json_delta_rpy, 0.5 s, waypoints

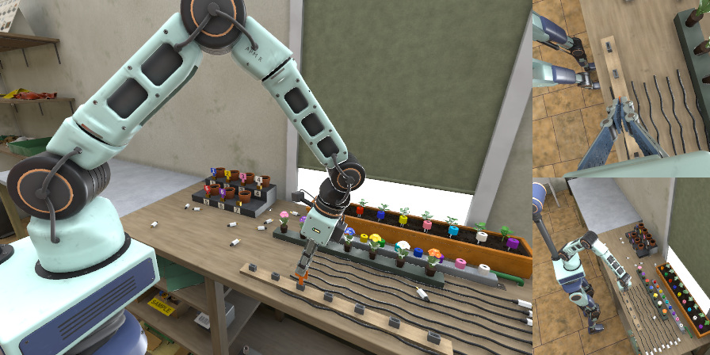R 346 -317 83, 0 28 -96, 100 1 0, 2. Base. Camera -149 -494 516, 82 46 -35, 49 -87 -1

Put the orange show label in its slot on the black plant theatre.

{"arm": {"position": {"x": 26.1, "y": 37.8, "z": 43.7}, "grip": 0.00}}
